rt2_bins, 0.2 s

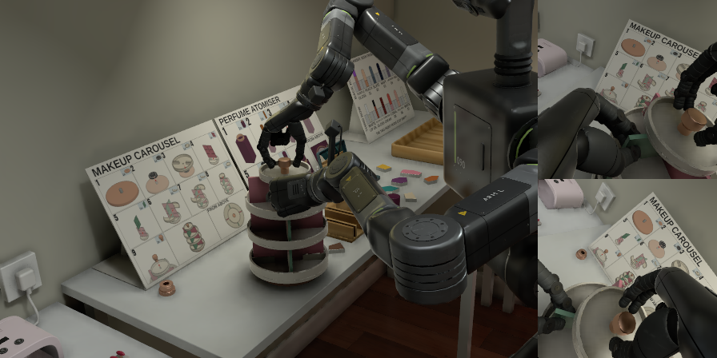R 416 -189 1052, 0 0 -100, 94 -35 0, 37, tips 15 21 124, 24 73 125, 6 73 126, -10 41 66, -21 39 59. L 426 -118 1002, -9 -81 -57, -99 10 0, 1, tips 15 -37 124, 24 -52 126, 6 -53 125, -10 -43 56, -22 -42 51. Base. Camera 628 1063 1524, -13 -92 -37, -99 16 -6

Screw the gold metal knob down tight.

0 128 128 128 128 129 207 155 128 128 128 128 128 128 128 128 128 128 128 128 128 128 128 128 128 128 128 128 128 255 128 128 128 128 128 128 128 128 128 128 128 128 128 128 128 128 128 128
